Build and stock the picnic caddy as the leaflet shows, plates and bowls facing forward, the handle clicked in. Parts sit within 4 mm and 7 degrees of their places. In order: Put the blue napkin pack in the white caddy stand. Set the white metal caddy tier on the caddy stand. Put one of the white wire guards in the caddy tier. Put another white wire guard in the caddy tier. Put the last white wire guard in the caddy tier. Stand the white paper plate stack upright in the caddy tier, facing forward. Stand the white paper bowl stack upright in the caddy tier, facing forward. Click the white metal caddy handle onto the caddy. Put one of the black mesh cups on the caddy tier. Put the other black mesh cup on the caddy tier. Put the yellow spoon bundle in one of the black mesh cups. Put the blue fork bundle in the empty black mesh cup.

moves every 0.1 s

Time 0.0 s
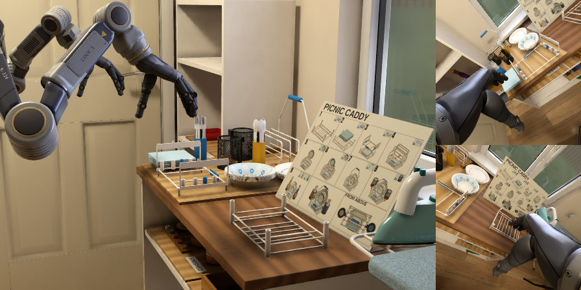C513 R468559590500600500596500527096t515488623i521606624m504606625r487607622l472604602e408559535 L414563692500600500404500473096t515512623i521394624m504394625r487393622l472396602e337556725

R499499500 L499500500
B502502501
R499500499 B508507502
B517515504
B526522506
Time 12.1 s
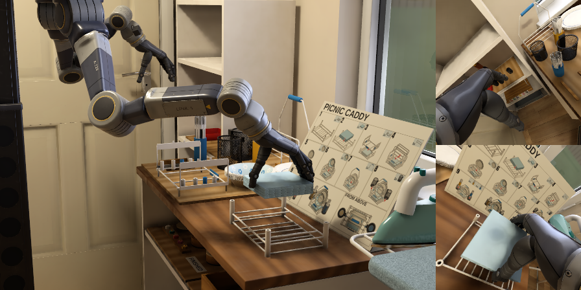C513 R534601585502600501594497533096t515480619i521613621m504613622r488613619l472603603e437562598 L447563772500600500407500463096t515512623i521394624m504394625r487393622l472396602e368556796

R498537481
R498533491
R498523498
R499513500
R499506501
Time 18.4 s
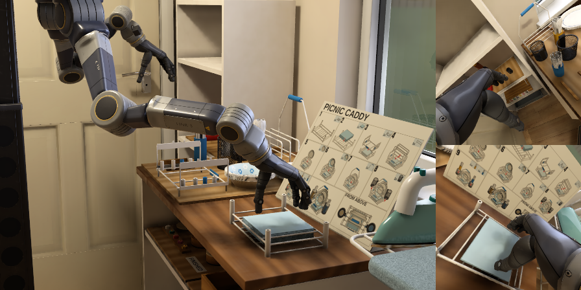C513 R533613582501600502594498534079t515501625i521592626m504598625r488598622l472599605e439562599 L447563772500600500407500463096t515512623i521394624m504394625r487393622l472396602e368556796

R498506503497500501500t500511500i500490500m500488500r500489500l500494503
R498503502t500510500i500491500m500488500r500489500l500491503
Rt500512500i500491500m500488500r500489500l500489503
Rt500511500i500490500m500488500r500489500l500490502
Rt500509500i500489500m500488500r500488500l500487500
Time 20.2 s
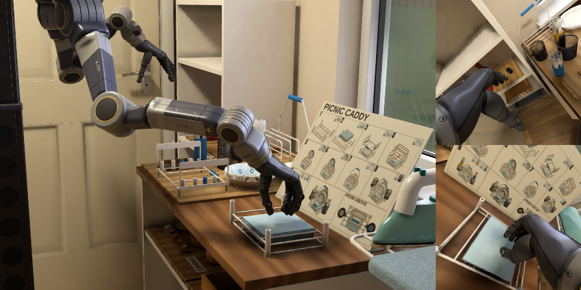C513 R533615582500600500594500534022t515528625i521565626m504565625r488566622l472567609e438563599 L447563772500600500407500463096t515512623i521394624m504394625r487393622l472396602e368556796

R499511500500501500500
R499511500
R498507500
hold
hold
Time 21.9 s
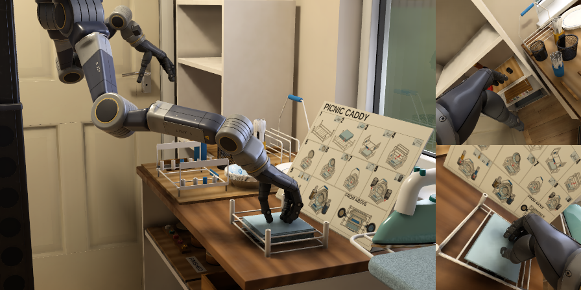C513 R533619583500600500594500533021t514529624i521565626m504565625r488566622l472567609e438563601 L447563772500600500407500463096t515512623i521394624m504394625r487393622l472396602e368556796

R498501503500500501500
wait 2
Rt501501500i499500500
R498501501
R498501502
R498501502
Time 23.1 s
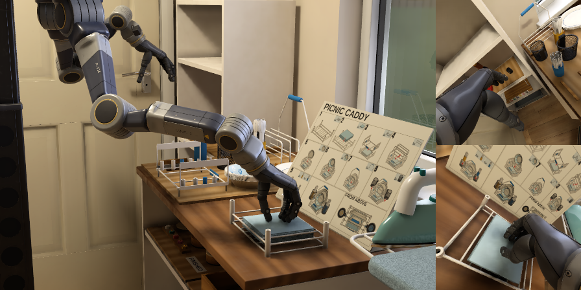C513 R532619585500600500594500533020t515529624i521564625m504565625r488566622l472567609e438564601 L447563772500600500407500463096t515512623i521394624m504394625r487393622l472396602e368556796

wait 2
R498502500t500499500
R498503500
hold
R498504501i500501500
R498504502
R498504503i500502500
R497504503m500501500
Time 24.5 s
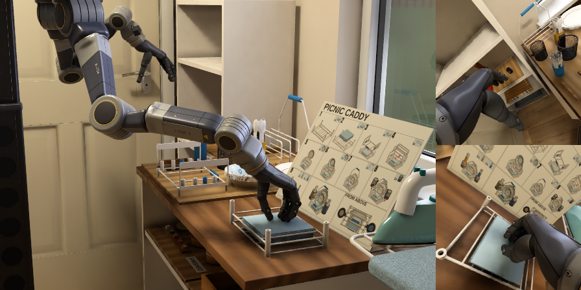C513 R532620586500600500594500533014t515534623i521564625m504563625r488566622l472567609e437565602 L447563772500600500407500463096t515512623i521394624m504394625r487393622l472396602e368556796

Rt500494502i500501501m500502501
Rt499490503m500503501
R499499500500500500500i501504501
R499497500t500494501i501504501m500502500
R498494499t500495501i500504501m500501500
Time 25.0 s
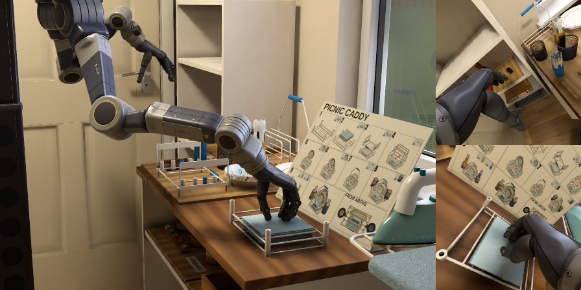C513 R532619586500600500594500533021t515529624i521566626m504565625r488566622l472567609e437565602 L447563772500600500407500463096t515512623i521394624m504394625r487393622l472396602e368556796

R497487499t500498500i500501500
R498480500i500499500
R499480500t500501499
R499485500t500501500
R499492500
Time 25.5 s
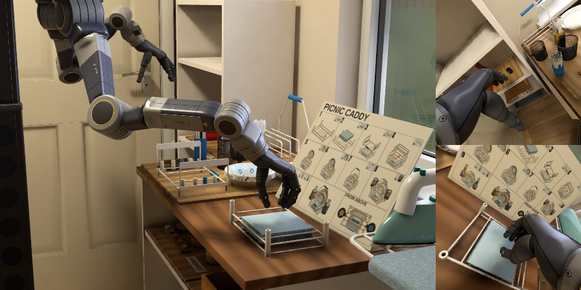C513 R532611586500600500594500533022t515529624i521565626m504565625r488566622l472567609e436565601 L447563772500600500407500463096t515512623i521394624m504394625r487393622l472396602e368556797

hold
hold
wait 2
R497493505500499500500
R493486513500498501500
R487482526498491501500
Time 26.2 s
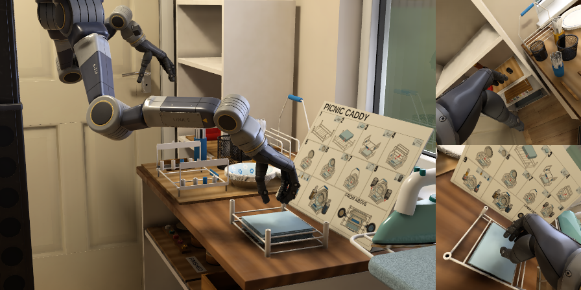C513 R531609587500600500594500534021t515529624i521565626m504565625r488566622l472567609e435565601 L447563772500600500407500463096t515512623i521394624m504394625r487393622l472396602e368556796

R481481539497484502500
R478482546497478502500e493504502
R477483547496474502500
R476484546496472501500
R475485547497472500500
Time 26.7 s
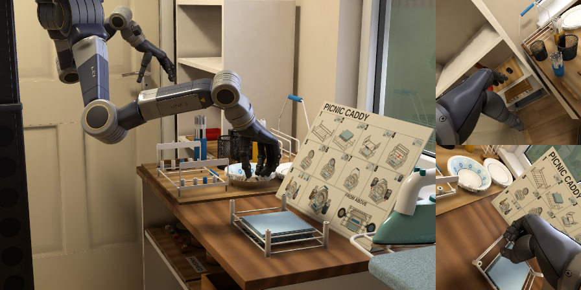C513 R520599611498600492572507569021t515529624i521565626m504565625r488566622l472567609e432568603 L447563772500600500407500463096t515512623i521394624m504394625r487393622l472396602e368556796

R474485547498472499500
R473486546500472498500
R472487544501473498500e498502502
R471488543502473498500
R470490541504473497500
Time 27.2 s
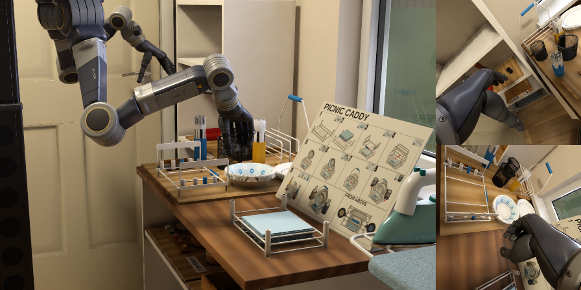C513 R508592634506599491534506594021t515529624i521565626m504565625r488566622l472567609e430570606 L447563772500600500407500463096t515512623i521394624m504394625r487393622l472396602e368556796

R469492540507473497500
R468496539508473498500
R469500537509473498500
R471508534510474499500e496505508
R473517531510475501500
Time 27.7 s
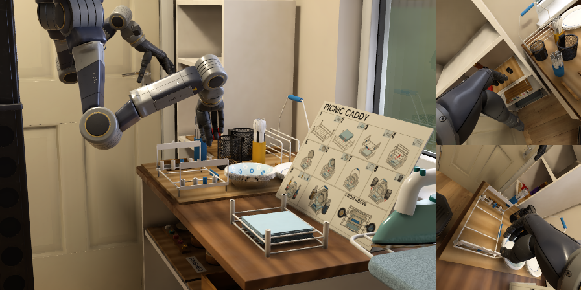C513 R491591658512599512479491597021t515529624i521565626m504565625r488566622l472567609e427574611 L447563772500600500407500463096t515512623i521394624m504394625r487393622l472396602e368556797

R479529524510476502500
R485537517510477502500
R491540509508482502500
R495538505505489502500
R498528502502495501500
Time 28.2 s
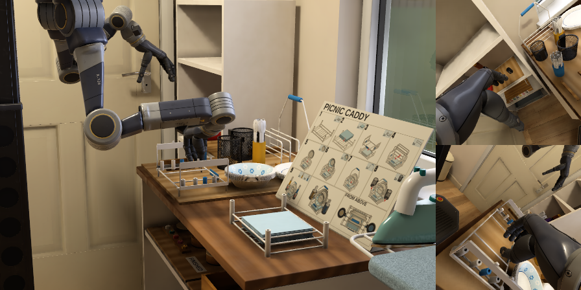C513 R484608667501596528448476582021t515529624i521565626m504565625r488566622l472567609e428575615 L447563772500600500407500463096t515512623i521394624m504394625r487393622l472396602e368556797

R499518500501498500500
R499509499
hold
hold
hold
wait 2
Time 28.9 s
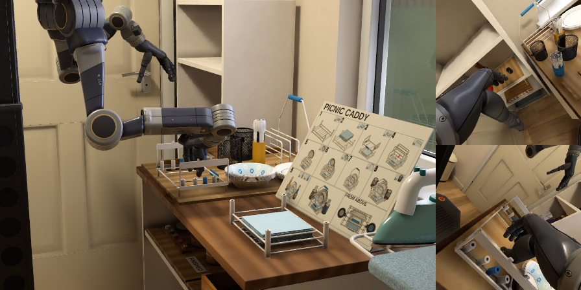C513 R483615668500595530445475580021t515529624i521565626m504565625r488566622l472567609e428575615 L447563772500600500407500463096t515512623i521394624m504394625r487393622l472396602e368556797

R500500499
hold
hold
hold
R500505499500500499500
R499511499
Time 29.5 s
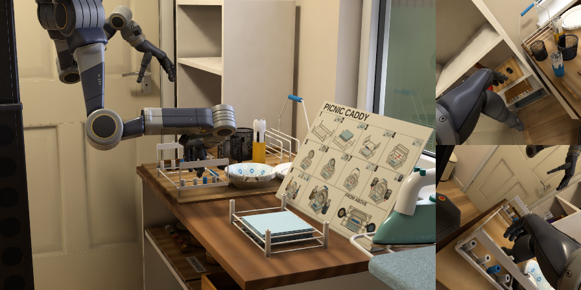C513 R484616667501595530445475580021t515529624i521565626m504565625r488566622l472567609e428575615 L447563772500600500407500463096t515512623i521394624m504394625r487393622l472396602e368556797

R499514499
R499515499e501499498
R499513500
R500509499
R499504499
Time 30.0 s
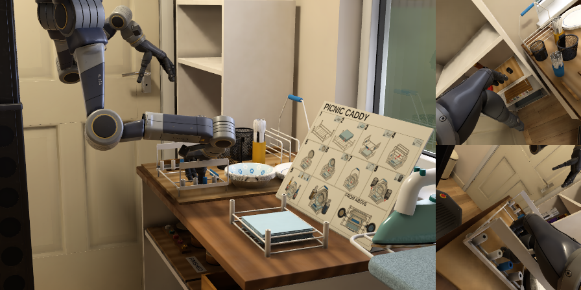C513 R484623667501595530445475580021t515529624i521565626m504565625r488566622l472567609e428575615 L447563772500600500407500463096t515512623i521394624m504394625r487393622l472396602e368556797

R499501500
hold
hold
Rt500504500i500494500m500496500r500495500l500495500
Rt500505500m500495500r500494500l500494500
Rt500505500i500493500m500495500r500494500l501494500
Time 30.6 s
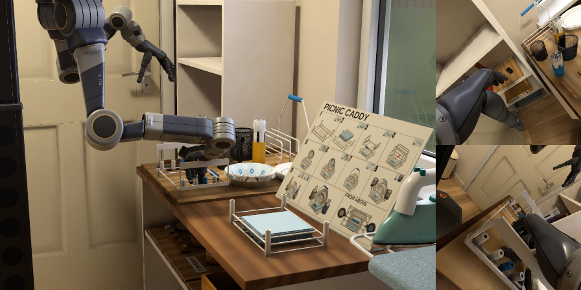C513 R484623667501595530445475580014t515532625i521561626m504562625r488562622l472563609e428575616 L447563772500600500407500463096t515512623i521394624m504394625r487393622l472396602e368556797

Rt500505500i500493500m500495500r500494500l501494500
Rt500505500i500493499m500495500r500494500l500494500
Rt500505500i500493499m500495500r500494499l500494500
Rt500505500m500495500r500494499l500495500
Rt500505500i499500500m500495500
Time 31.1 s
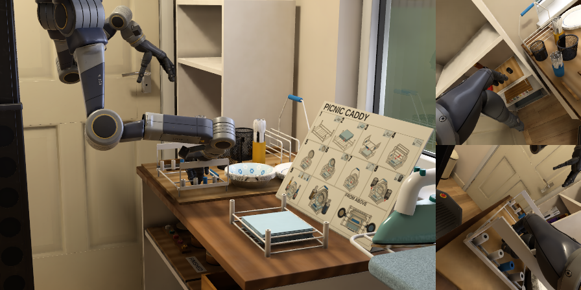C513 R484623667501595530445475580000t515539625i522552626m504554625r488553621l472554610e428575616 L447563772500600500407500463096t515512623i521394624m504394625r487393622l472396602e368556797

Rt500503498i499498499m500500499r500495500l500496500
Rt501509496i499494498m500500499
R499498499t501513494i499491496m500499498
R499492500
R499484500i500492497
